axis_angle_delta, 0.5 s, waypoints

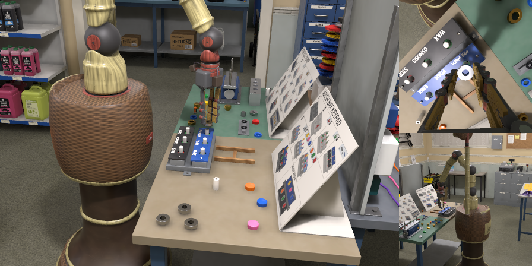R 440 -31 932, 0 -2 -100, 50 87 -1, 34. Base. Camera 736 -1305 1498, -22 87 -43, 97 26 2

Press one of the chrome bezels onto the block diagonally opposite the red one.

position: 0.0 0.3 -0.9; rotation: 0.99 -0.13 -0.06 0.7; gripper: 0.1
base: 0.0 0.0 0.0
